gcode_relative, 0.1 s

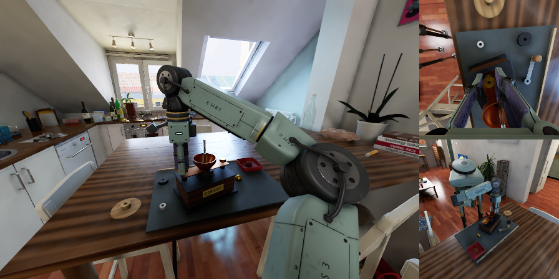R 602 191 131, 1 1 -100, 92 40 1, 23. Base. Head 13 19. Camera 247 21 352, 92 21 -32, 22 -97 0

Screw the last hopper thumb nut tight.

G91 G1 X1.3 Y-0.4 Z0.0 A0.1 B-0.3 C-11.9 S18.4
